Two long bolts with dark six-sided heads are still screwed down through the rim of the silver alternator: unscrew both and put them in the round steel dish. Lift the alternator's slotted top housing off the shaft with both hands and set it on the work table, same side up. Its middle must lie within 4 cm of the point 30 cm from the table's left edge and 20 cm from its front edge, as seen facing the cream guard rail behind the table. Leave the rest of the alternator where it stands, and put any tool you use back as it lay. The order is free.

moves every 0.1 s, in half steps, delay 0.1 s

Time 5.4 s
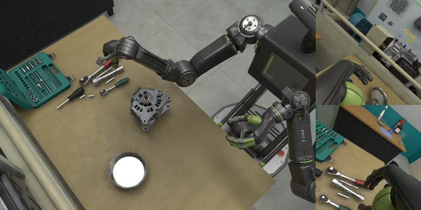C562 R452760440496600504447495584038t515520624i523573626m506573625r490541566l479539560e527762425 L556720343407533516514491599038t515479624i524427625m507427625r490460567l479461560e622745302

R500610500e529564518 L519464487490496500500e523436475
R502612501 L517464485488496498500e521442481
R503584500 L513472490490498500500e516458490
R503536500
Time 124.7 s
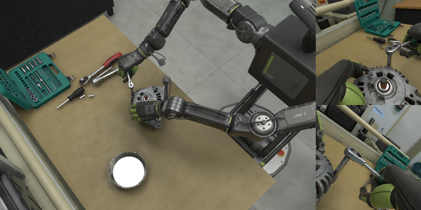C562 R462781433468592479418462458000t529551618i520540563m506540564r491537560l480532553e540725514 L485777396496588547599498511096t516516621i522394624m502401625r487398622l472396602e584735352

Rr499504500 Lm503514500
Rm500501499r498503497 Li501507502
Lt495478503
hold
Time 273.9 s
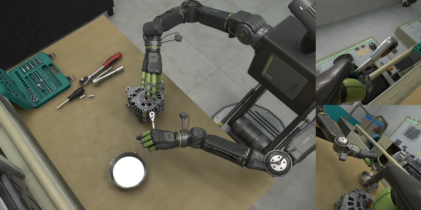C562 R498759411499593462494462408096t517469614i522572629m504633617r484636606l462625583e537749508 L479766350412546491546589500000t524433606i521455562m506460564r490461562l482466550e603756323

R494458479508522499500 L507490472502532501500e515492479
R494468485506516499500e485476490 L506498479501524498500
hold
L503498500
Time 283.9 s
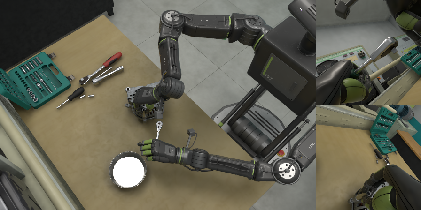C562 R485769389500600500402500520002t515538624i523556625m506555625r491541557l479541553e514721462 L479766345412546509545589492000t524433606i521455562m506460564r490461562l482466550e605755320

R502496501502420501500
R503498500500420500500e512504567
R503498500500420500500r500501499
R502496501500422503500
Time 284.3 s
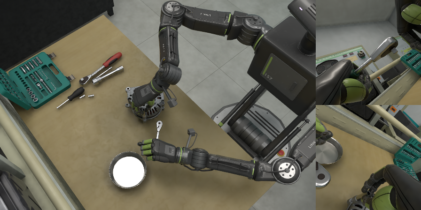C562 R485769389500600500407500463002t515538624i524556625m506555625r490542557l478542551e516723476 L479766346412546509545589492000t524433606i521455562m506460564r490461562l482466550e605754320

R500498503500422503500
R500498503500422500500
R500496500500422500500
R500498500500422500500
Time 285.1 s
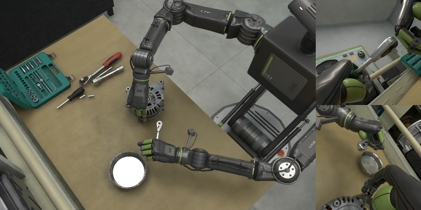C562 R485769389500600500498500400002t515538624i524556625m506555625r490542556l478542551e516727478 L479766346412546509545589492000t524433606i521455562m506460564r490461562l482466550e605755320

R501500498502420501500
R504500498502422501500
R504502498502422501500
R504502498502420501500
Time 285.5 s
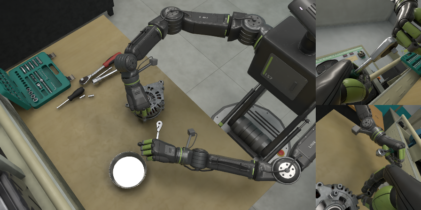C562 R485769389500600499554500416002t515538624i524556625m506555625r490542556l478542551e513729463 L479766346412546509545589492000t524433606i521455562m506460564r490461562l482466550e605755320

R504502498504420501500t500508497r500501500
R504502498504420501500e508484393
R506502499503426503500
R504500501503454503500
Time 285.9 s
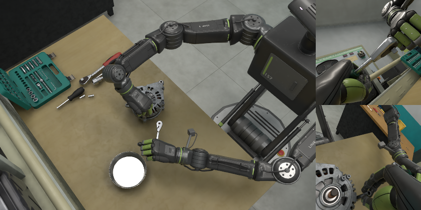C562 R484769388501600499591499460002t515538623i523556625m506555625r490543556l478542551e514726443 L479766345412546509545589492000t524433606i521455562m506460564r490461562l482466550e605754320

R503502503503482503500
hold
hold
hold
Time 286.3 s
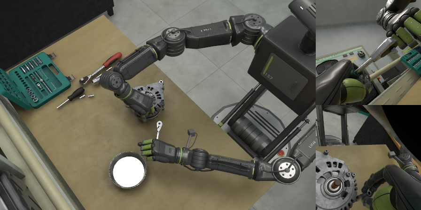C562 R485769388500600499596499473002t514538623i523555625m506555625r490543556l478542551e514726440 L479766346412546509545589492000t524433606i521455562m506460564r490461562l482466550e605754320

hold
R503498500500500500500
hold
hold
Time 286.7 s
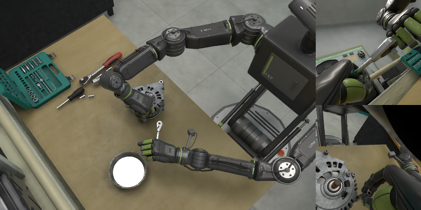C562 R485769388501600498596499474002t514538623i523555625m506555625r490543556l478542551e514726439 L479766346412546509545589492000t524433606i521455562m506460564r490461562l482466550e605754320

hold
hold
R504498501500500500500
hold
R503498500
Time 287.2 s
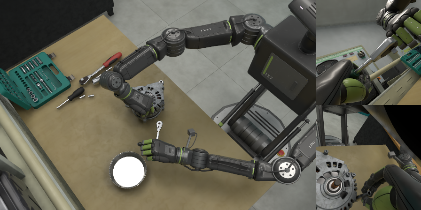C562 R485769388501600498596498474002t514538623i523555625m506555625r490543556l478542551e514726440 L479766346412546509545589492000t524433606i521455562m506460564r490461562l482466550e605754320

hold
Rt501505499i499497499m500497499
Rt500501500i500499500m500499500
Rt500499500i500502500m500502500
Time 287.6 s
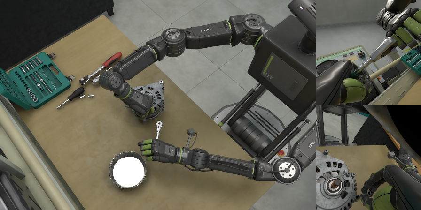C562 R485769388501600498596498474002t514538624i523555625m506555625r490543556l478542551e515726439 L479766346412546509545589492000t524433606i521455562m506460564r490461562l482466550e605754320

Rt500497500i500504500m500504500
Rt500494500i500507500m500508500r500499501l500500501
Rt501493500i500507500m500508500r500498503l500499504
Rt501495500r500497504l500499503
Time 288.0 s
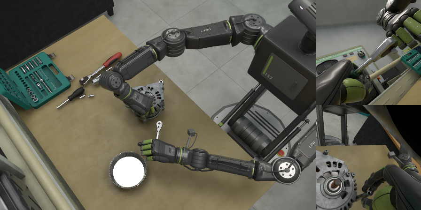C562 R485769388501600498596498474013t514533624i523561625m506561625r490543557l478542551e515726439 L479766346412546509545589492000t524433606i521455562m506460564r490461562l482466550e605754320

Rm501502500r500498506l501498505
Rt500499501l500500503
Rr500499503l500500503
Rr500500502l500500502
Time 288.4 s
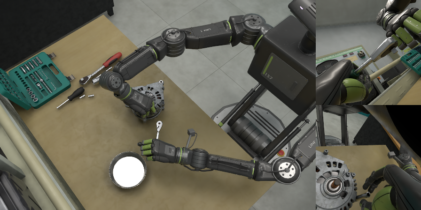C562 R485769388501600498596498474020t515529624i523564625m507565625r490540563l478540557e515726439 L479766346412546509545589492000t524433606i521455562m506460564r490461562l482466550e605754320

Rr500500502
Ri500500501
Rr500500502l500500501
hold
R506496502503502503500
Rl501499501
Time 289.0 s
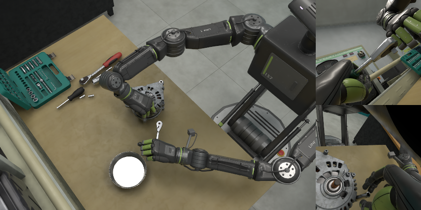C562 R485769388501600499596499473020t515529625i524564626m507565625r490540566l478540559e514726440 L479766346412546509545589492000t524433606i521455562m506460564r490461562l482466550e605754320

hold
hold
R499498502500544500500
R495498506500590500500
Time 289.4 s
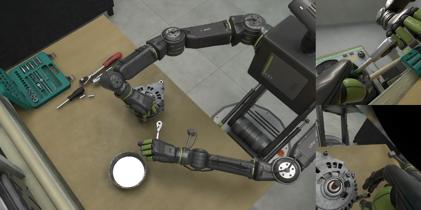C562 R485769388500600500592500462020t515529625i524564626m507565625r490540566l479539560e514726444 L479766345412546509545589492000t524433606i521455562m506460564r490461562l482466550e605754320

R495496509497610500500e495514636
R502494504496610499500e507502630
R504494501496608499500
R506494499496606499500
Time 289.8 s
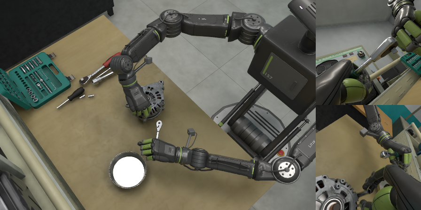C562 R484769390500600501537501407020t515529625i524564626m507564625r490540566l479539560e514728471 L479766346412546509545589492000t524433606i521455562m506460564r490461562l482466550e605754320

R506494499494598501500
R506494499494588501500
R504496498496570499500
R504496498497538500500
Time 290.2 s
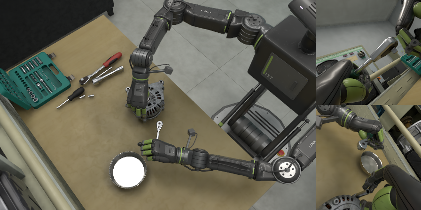C562 R484769389500600500473500404020t515529625i524564626m507564625r490540566l479539560e518726482 L479766346412546509545589492000t524433606i521455562m506460564r490461562l482466550e605754320

hold
R503498500500502500500
hold
hold
R506498499500534500500
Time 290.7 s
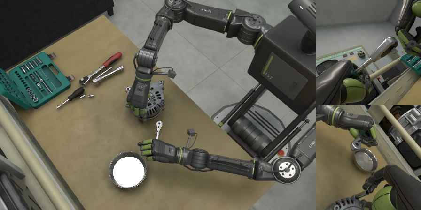C562 R484769389499600500468500405020t515529625i524564626m507564625r490540566l479539560e518726483 L479766346412546509545589492000t524433606i521455562m506460564r490461562l482466550e605754320

R506498499500570497500
R507496498498588499500
R505496497498594499500
R505498497498598499500
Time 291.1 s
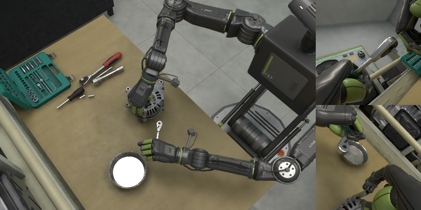C562 R485769389500600500426500433020t515529625i524564626m507564625r490540566l479539560e517725480 L479766346412546509545589492000t524433606i521455562m506460564r490461562l482466550e605754320

R504498498498604499500e481490428
R504498498498608499500
R503498497500608500500e486490403
R505498497501592498500
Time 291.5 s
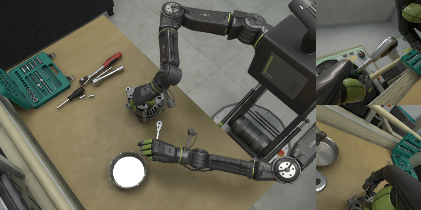C562 R485769389500600499400500504020t515529625i524564626m507564625r490540566l479539560e514723463 L479766346412546509545589492000t524433606i521455562m506460564r490461562l482466550e605754320

R506496499501552498500
R504498501
hold
hold
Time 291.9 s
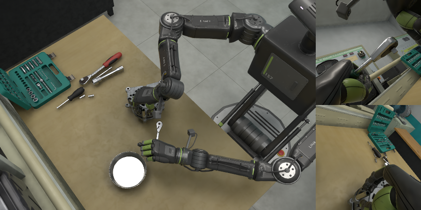C562 R485769389500600499407500536020t515529625i524564626m507564625r490540566l479539560e513723457 L479766346412546509545589492000t524433606i521455562m506460564r490461562l482466550e605754320

Rt500506500i500494500m500496501
hold
Rt500506500i500493500m500495500
Rt500502499i500497499m500498499
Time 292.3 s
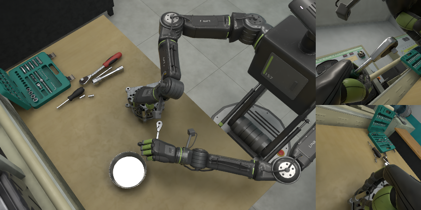C562 R485769389500600500407500536011t515534625i524559626m507561626r490540566l479539560e513723457 L479766346412546509545589492000t524433606i521455562m506460564r490461562l482466550e605754320

Rt501506498i500496498m500496498r500501499l500500499
Rt501509497i499495498m499495498r500500497l500500497
R502496501502484501500t501505499i499497500m500497500
R502496501502442501500i499497499m500499500r500500497l501500497
